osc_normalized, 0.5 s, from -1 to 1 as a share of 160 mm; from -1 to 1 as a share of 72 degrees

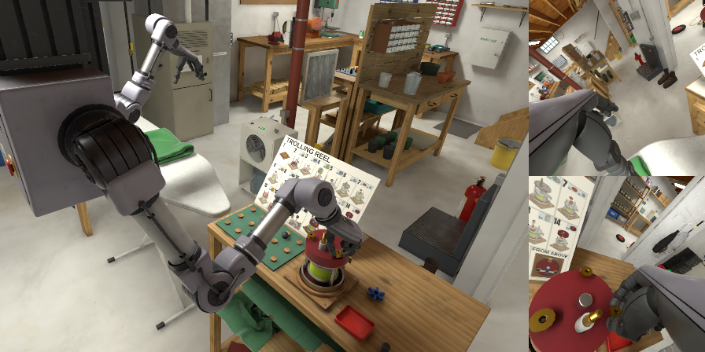R 521 -422 161, -2 -1 -100, 82 -57 -1, 15, tips 14 29 124, 22 59 124, 5 59 125, -12 43 56, -28 40 51. L 593 425 416, 0 0 -100, -100 0 0, 96, tips 15 12 123, 26 -105 124, 5 -106 125, -16 -106 122, -40 -102 103. Base. Camera -148 -771 805, 61 60 -51, 73 -68 7

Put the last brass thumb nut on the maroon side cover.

[-0.003, 0.001, 0.001, 0.001, 0.002, -0.116, 0.59, -0.015, -0.148, 0.045, 0.007, 0.067, 0.018, 0.000, 0.083, 0.029, 0.000, 0.000, 0.000, 0.000, 0.000, 0.000, 0.000, 0.000, 0.000, 0.000, 0.000, 0.000, -1.00, 0.000, 0.000, 0.000, 0.000, 0.000, 0.000, 0.000, 0.000, 0.000, 0.000, 0.000, 0.000, 0.000, 0.000, 0.000, 0.000, 0.000, 0.000]
